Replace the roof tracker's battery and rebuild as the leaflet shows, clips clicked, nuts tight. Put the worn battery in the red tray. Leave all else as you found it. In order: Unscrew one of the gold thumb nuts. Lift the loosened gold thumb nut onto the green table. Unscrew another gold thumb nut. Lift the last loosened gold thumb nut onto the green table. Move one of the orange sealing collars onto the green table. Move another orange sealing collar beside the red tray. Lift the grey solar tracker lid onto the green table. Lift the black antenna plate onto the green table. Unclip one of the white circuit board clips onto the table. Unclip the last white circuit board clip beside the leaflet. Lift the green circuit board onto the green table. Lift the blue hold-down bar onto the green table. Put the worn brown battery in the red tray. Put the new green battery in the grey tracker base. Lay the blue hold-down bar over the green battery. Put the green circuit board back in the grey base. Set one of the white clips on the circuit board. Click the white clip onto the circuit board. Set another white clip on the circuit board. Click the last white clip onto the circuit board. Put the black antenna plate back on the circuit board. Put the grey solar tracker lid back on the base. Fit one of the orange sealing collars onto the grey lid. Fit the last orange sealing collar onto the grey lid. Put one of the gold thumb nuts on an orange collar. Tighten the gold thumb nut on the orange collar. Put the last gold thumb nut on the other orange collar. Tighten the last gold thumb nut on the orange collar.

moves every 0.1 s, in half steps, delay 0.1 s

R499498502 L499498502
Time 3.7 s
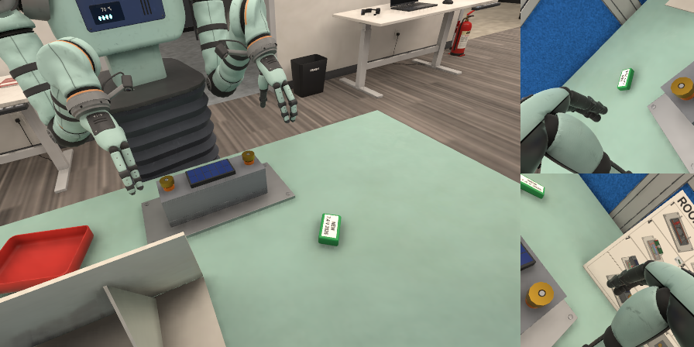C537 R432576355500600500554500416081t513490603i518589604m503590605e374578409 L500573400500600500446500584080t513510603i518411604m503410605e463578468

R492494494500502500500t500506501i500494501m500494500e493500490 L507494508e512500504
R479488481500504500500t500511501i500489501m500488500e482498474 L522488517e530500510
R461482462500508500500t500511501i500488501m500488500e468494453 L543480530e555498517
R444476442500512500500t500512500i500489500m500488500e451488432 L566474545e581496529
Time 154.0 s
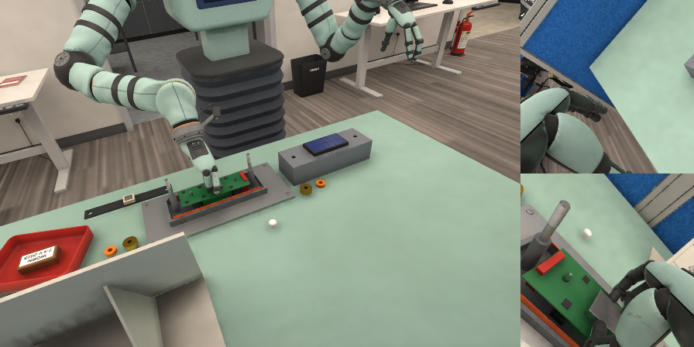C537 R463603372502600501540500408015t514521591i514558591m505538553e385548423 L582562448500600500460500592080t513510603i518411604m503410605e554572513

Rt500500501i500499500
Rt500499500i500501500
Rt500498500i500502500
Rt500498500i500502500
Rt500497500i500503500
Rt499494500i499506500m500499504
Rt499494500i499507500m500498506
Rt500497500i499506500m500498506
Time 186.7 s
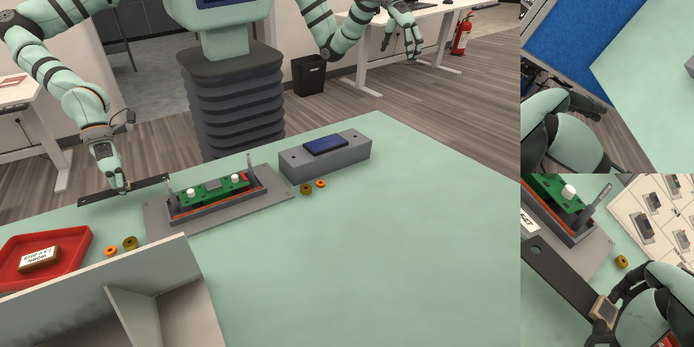C537 R411601377500600500539500408011t514523590i514556591m505537556e351525441 L582562448500600500460500592080t513510603i518411604m503410605e555572512

R562430494t501510496m500500498
R579448492502498501500
R591470491
R597486492m500501499
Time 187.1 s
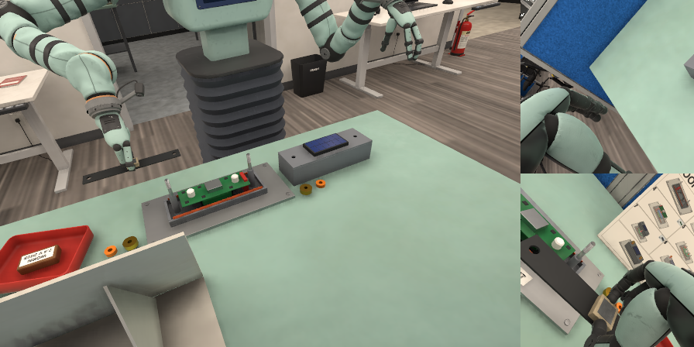C537 R425586375500600500539501408011t514523590i515556591m505537554e355523435 L582562448500600500460500592080t513510603i518411604m503410605e555572512

R599492492
R597496492
R591498494
R582498494
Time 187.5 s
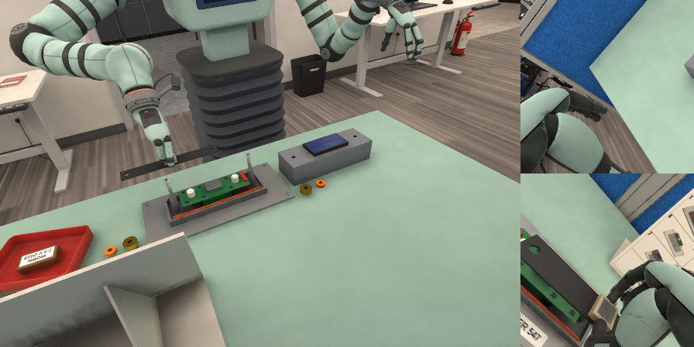C537 R446585373499600501540501408012t514523590i515556591m505538553e369534425 L582562448500600500460500592080t513510603i518411604m503410605e555572512

R568498495498498499500
R548498498
R530500500
R513500500
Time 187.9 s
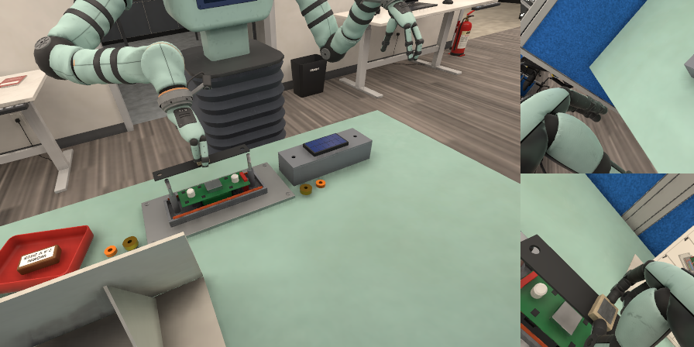C537 R461585372499600501540501408012t514523590i515556591m505538553e382540419 L582562448500600500460500592080t513510603i518411604m503410605e555572512

hold
hold
R499498502
hold
R499500502499502497500
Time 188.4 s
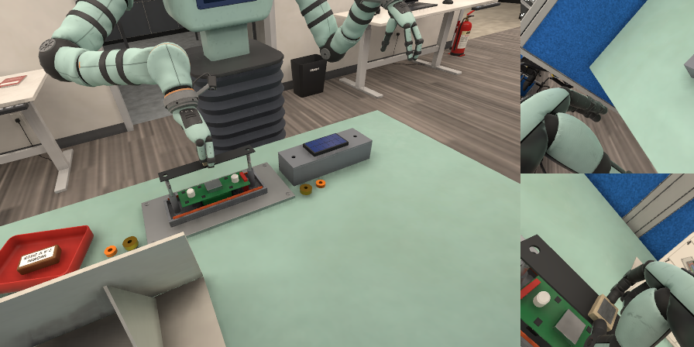C537 R463585372500600500540500409012t514523590i515556591m505538553e384540419 L582562448500600500460500592080t513510603i518411604m503410605e555572512

R499502502497504496500
R499506502
R499510502
R499518502
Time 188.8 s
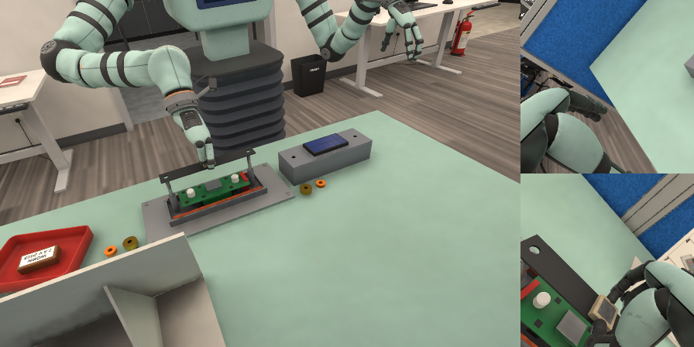C537 R463587371501600499539499408012t514523590i515556591m505538553e383542420 L582562448500600500460500592080t513510603i518411604m503410605e555572512

R499528502
R499534502e504510505
R499534502
R499528502
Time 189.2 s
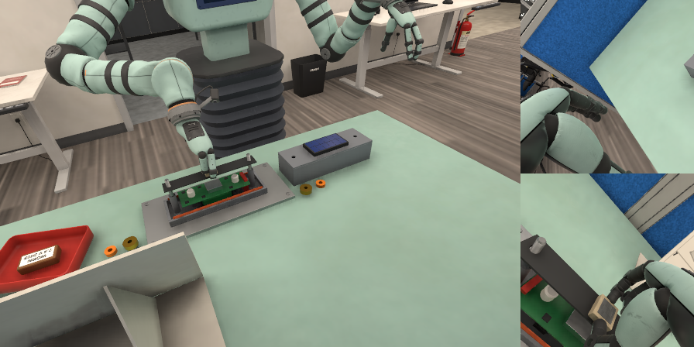C537 R463593371501600499539499408012t514523590i515556591m505538553e384544421 L582562448500600500460500592080t513510603i518411604m503410605e555572512

R499516502
R499506502
hold
hold
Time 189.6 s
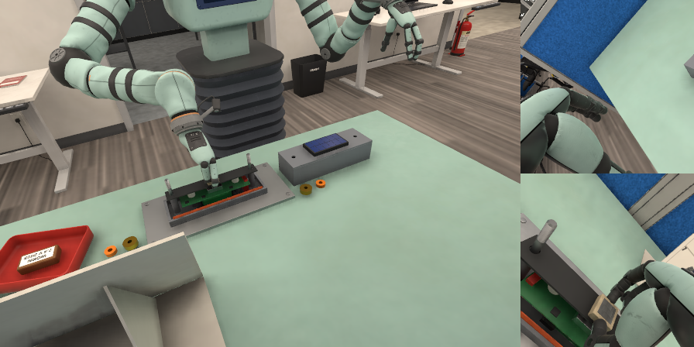C537 R463598371501600499539499408012t514523590i515556591m505538553e385546422 L582562448500600500460500592080t513510603i518411604m503410605e555572512

hold
Rt501505498i501495498
Rt500501500i500499500
Rt500499500i500501500
Rt500498500i500502500
Rt500497500i500503500
Rt499497500i499503500
Rt499493501i499507500m500499504
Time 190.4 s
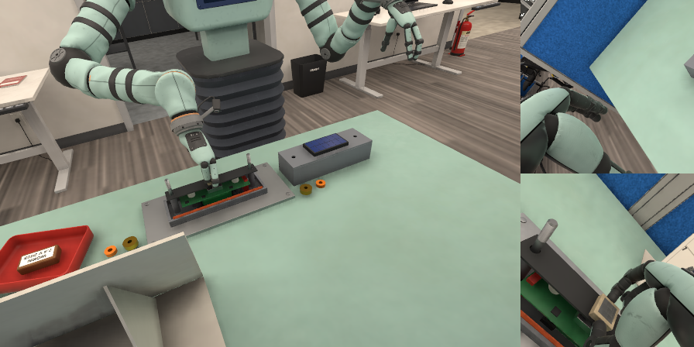C537 R463598371501600499539499408015t514521590i515558591m505538553e385546422 L582562448500600500460500592080t513510603i518411604m503410605e555572512

Rt499494500i499505500m500500505
Rt499497500m500500505
Rm500500505
R499486502m500499504
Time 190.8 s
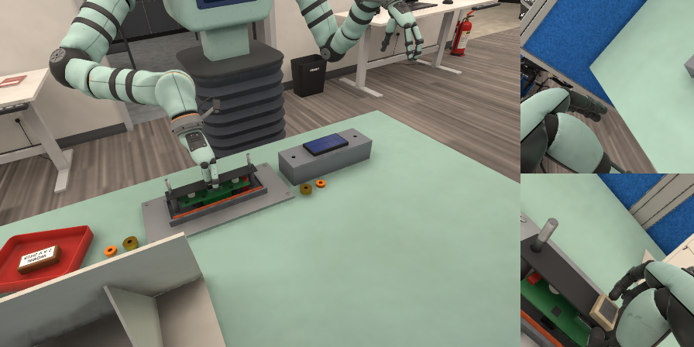C537 R463598371501600499539499408024t513515590i514564591m505537557e385546422 L582562448500600500460500592080t513510603i518411604m503410605e555572512

R499470502m500499503
R499464502t501500500m500500502
R499466502
R501474503
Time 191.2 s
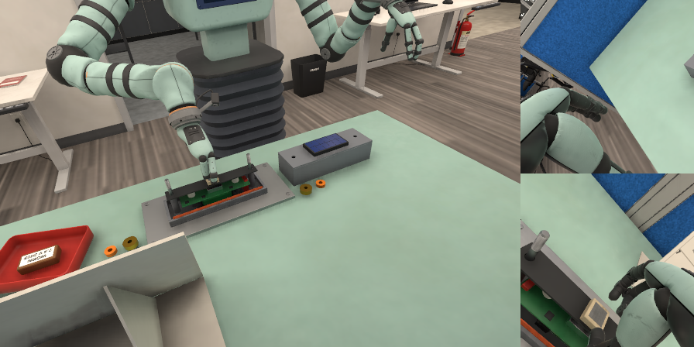C537 R463593371501600499539499408023t513515590i514564591m505536562e384544421 L582562448500600500460500592080t513510603i518411604m503410605e555572512

hold
hold
hold
Rt500500501i500501502m500500501
Rt500496507i500506509m500501510
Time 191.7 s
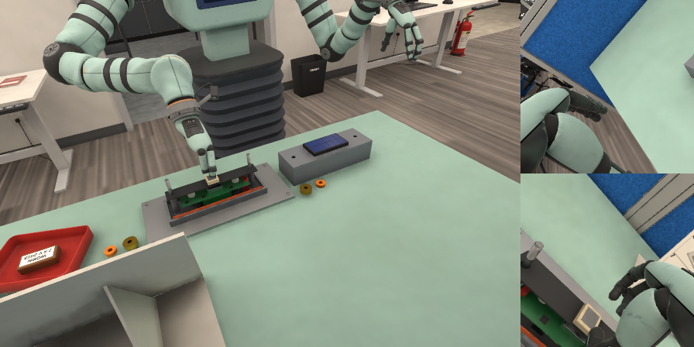C537 R463591371501600499539499408023t514515590i514564591m505537562e384543420 L582562448500600500460500592080t513510603i518411604m503410605e555572512

Rt501488512i501515513m499511528
Rt501479511i503519510m498537539
Rt501480506i504514504m499548531
Rt499487501i503509500m500540514
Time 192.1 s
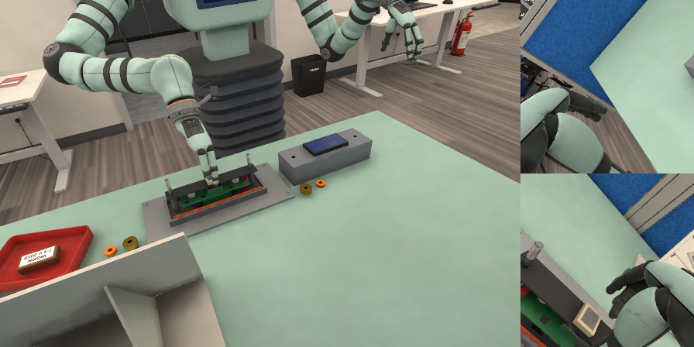C537 R463591371501600499539499408059t515499603i515583605m504558599e384543420 L582562448500600500460500592080t513510603i518411604m503410605e555572512

Rt498494500m500522502
hold
hold
hold
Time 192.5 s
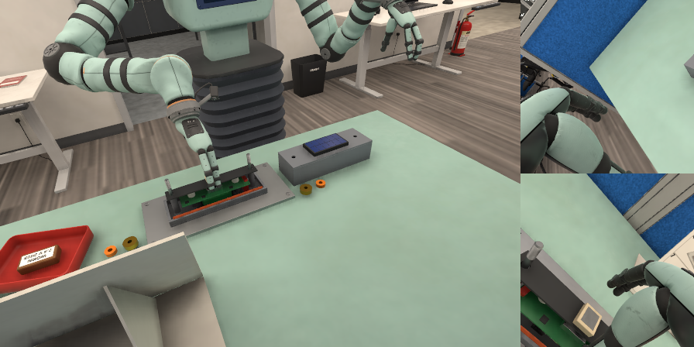C537 R463591371501600499539499408081t513490603i517589604m504589606e384543420 L582562448500600500460500592080t513510603i518411604m503410605e555572512

R504484505
R516474508
R542472520
R567474531
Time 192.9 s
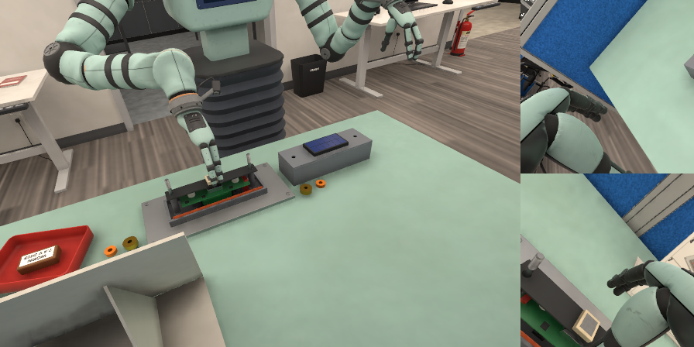C537 R466587373501600499539499408081t513490603i518589604m504589606e385542420 L582562448500600500460500592080t513510603i518411604m503410605e555572512

R584480538
R590490539
R591494541e583514489
R589496540500498500500
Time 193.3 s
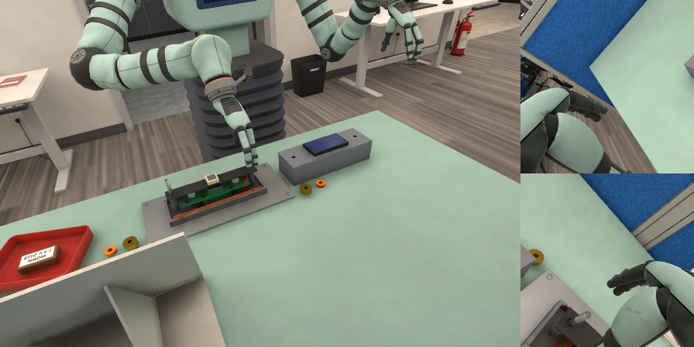C537 R485585380501600499539499408081t513490603i518589604m504589606e399546417 L582562448500600500460500592080t513510603i518411604m503410605e555572512

R589496540
R589496542
R589496540500498500500
R588498540
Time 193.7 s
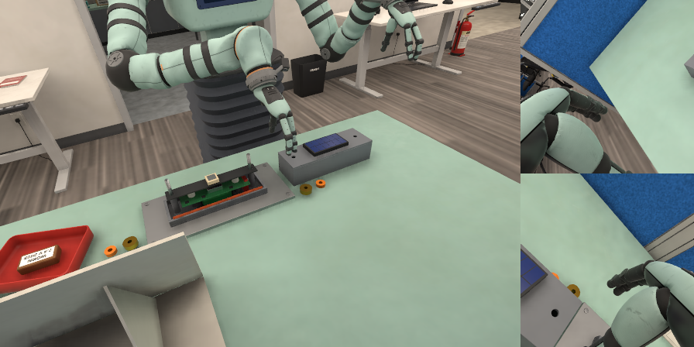C537 R505584389500600500540500408081t513490603i518589604m504589606e418549417 L582562448500600500460500592080t513510603i518411604m503410605e554572512

R585500540e584492513
R580502538
R564506529
R549512523
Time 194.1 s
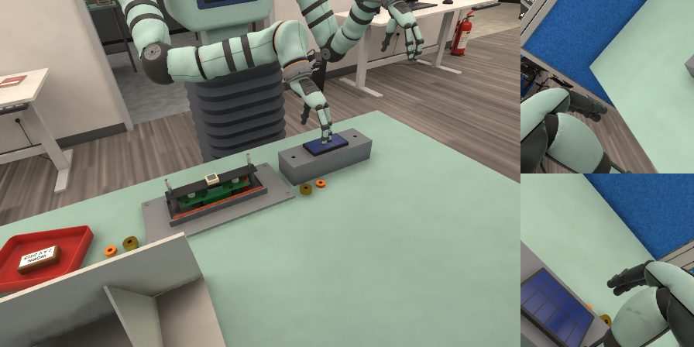C537 R524585398500600500540500408081t513490603i518589604m504589606e437548420 L582562448500600500460500592080t513510603i518411604m503410605e555572512

R528514515
R511510506
R501506503
hold
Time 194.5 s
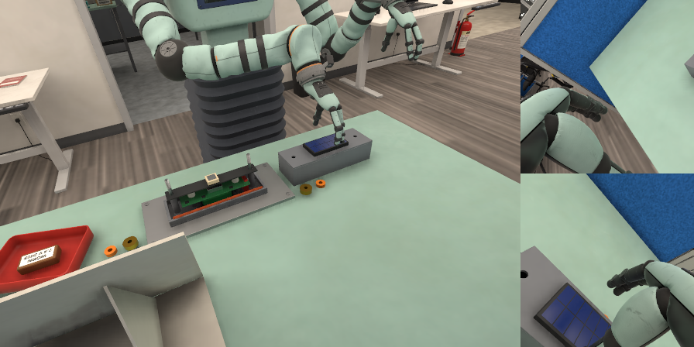C537 R530589400500600500540500408081t513490603i518589604m504589606e445547424 L582562448500600500460500592080t513510603i518411604m503410605e555572512

hold
R497496501502500501500
hold
hold
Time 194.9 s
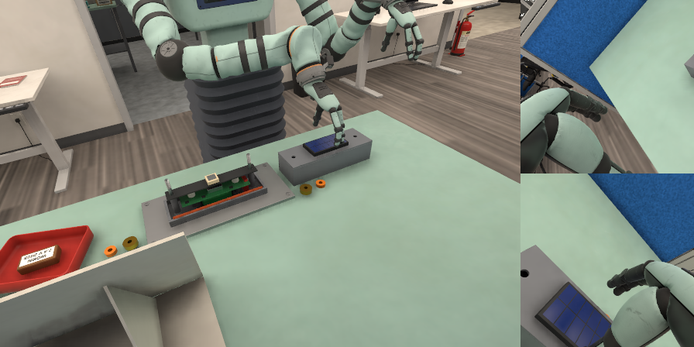C537 R530589400500600500540500408081t513490603i518589604m504589606e445547424 L582562448500600500460500592080t513510603i518411604m503410605e555572512

hold
hold
R495496502
R493496501
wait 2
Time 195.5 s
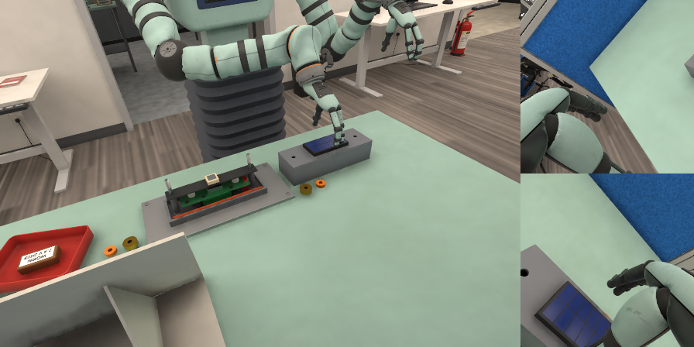C537 R529589400500600500540500408081t513490603i518589604m504589606e444548424 L582562448500600500460500592080t513510603i518411604m503410605e555572512

hold
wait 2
R499518502
R499540502498498499500
R497548501
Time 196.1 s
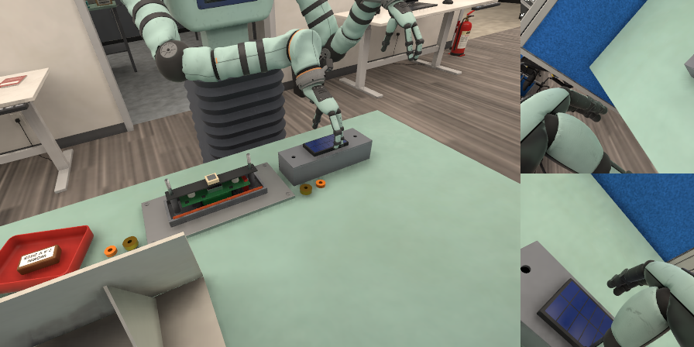C537 R529592400500600500540500408081t513490603i518589604m504589606e445548424 L582562448500600500460500592080t513510603i518411604m503410605e555572512

R497544501
R497524501
hold
R496498503
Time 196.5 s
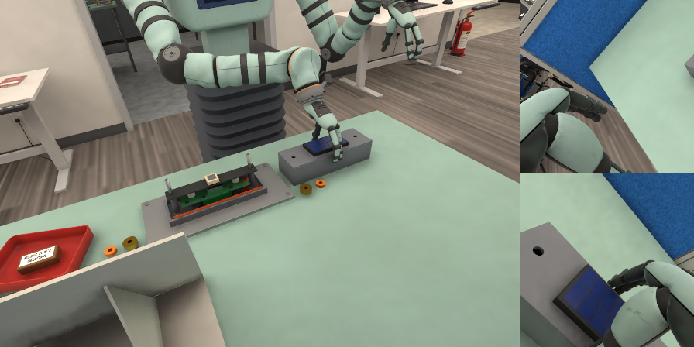C537 R529600400500600500541500409081t513490603i518589604m504589606e445550426 L582562448500600500460500592080t513510603i518411604m503410605e555572512

hold
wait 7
Rt500508501i500493501m500497499
Rt500509501i500492501m500491499
Rt500508501i500493501m500489500
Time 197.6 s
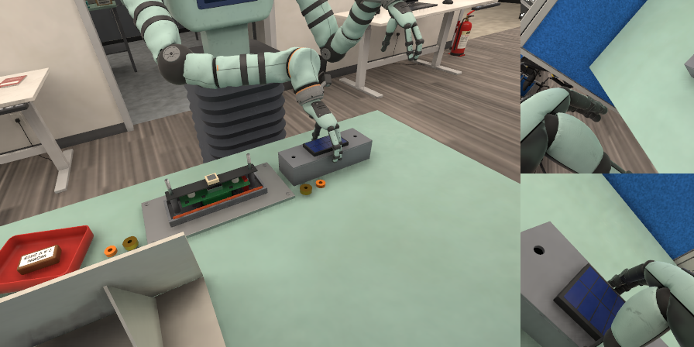C537 R529600400500600500541500409081t513492604i517587605m504588605e444550426 L582562448500600500460500592080t513510603i518411604m503410605e555572512

Rt500501500i500499500m500494500
Rt500504501i500498501m500499501
Rt500511501i500494501m500498500
Rt500517501i500490501m500496500
Rt500519501i500489501m500494500
Ri500489501
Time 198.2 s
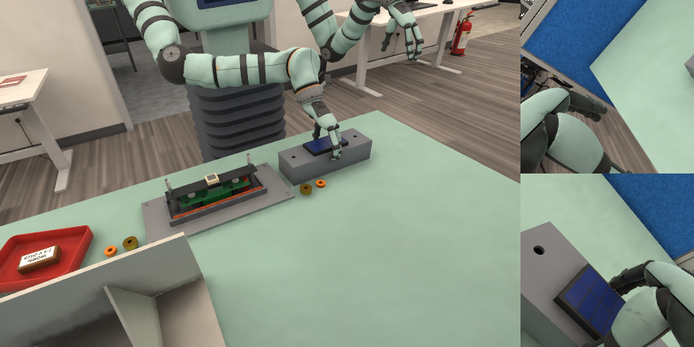C537 R529600400500600500541500409071t513498604i518581605m504582605e444550426 L582562448500600500460500592080t513510603i518411604m503410605e555572512

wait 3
R497494501e503492495
R497484501
R497468501
R494442499
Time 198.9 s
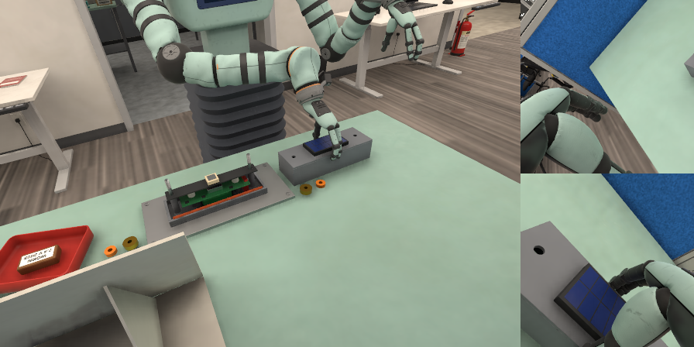C537 R529599400500600500541500409071t512498604i518581605m504582605e444549425 L582562448500600500460500592080t513510603i518411604m503410605e554572512

R484418496
R467408489
R449410480e464482470
R430426470e445484467
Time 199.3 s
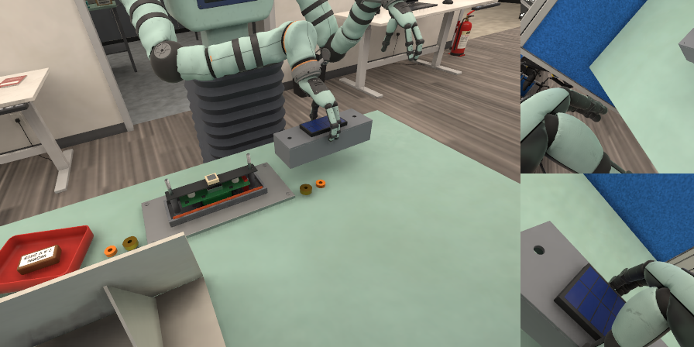C537 R526584399501600500541500409071t512498604i518581605m504582605e441547422 L582562448500600500460500592080t513510603i518411604m503410605e554572513

R415446464e429492472
R403466460t502517501e419496478
R400478458e412496483
R397482459e409492488
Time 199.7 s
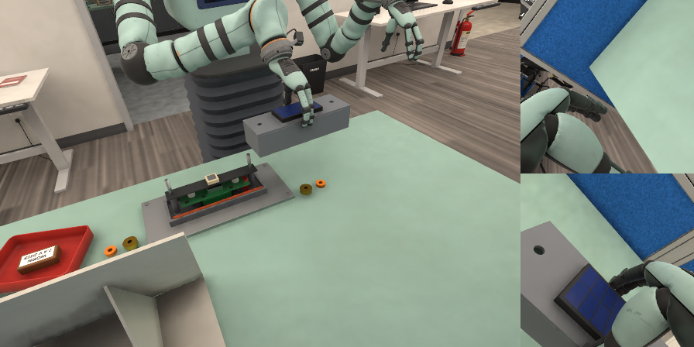C537 R509572391501600500541499409071t513498604i518581605m504582605e426545415 L582562448500600500460500592080t513510603i518411604m503410605e554572512

R397482459
R400482458
R400484458
R400488458
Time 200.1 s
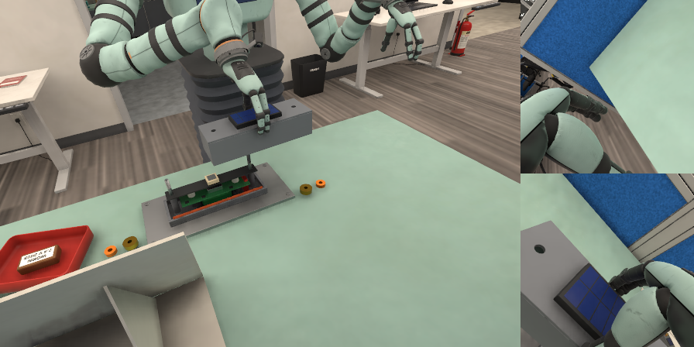C537 R487569382501600500541499409071t514498604i518581605m504582605e405543414 L582562448500600500460500592080t513510603i518411604m503410605e554572513

R405498461
R424520469
R446542478
R473562490
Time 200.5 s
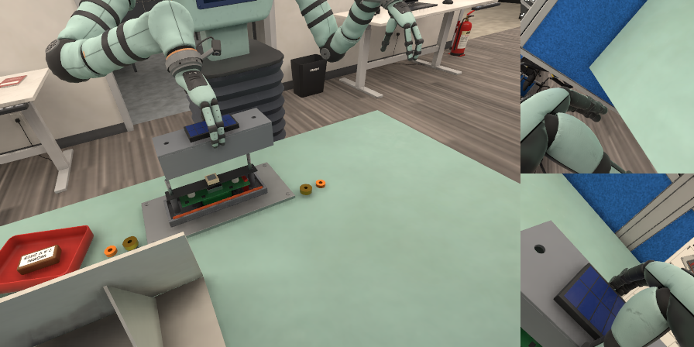C537 R467570373501600500541500409071t514498604i518581605m504582605e388541417 L582562448500600500460500592080t513510603i518411604m503410605e554572513

R492568498
R499554502
R502532505
R500510504t499517501i499489501
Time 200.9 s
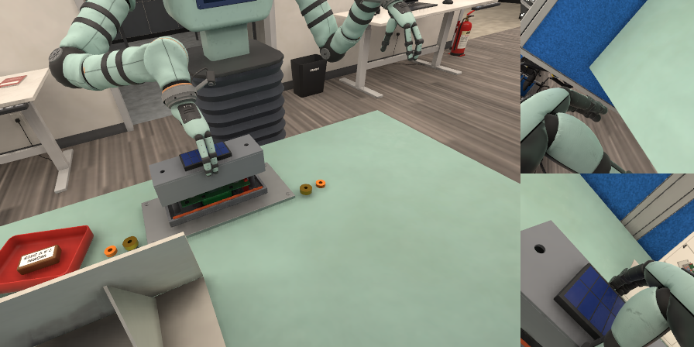C537 R463584371500600500541500409071t514498604i518581605m504582605e385546422 L582562448500600500460500592080t513510603i518411604m503410605e554572512

hold
R499496502500502500500
hold
hold
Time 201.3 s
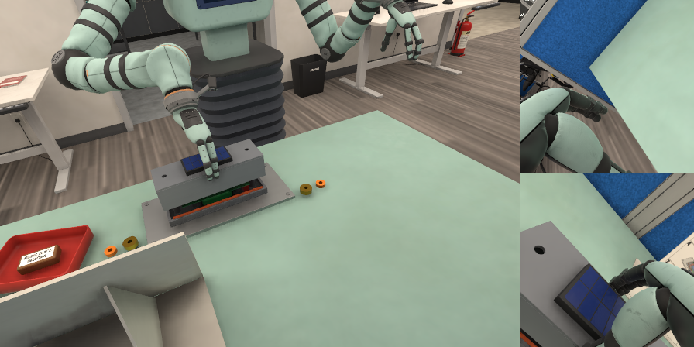C537 R464586371500600500540500409071t513498604i517581605m503582605e385547423 L582562448500600500460500592080t513510603i518411604m503410605e554572512

hold
hold
R501494503
R503494504
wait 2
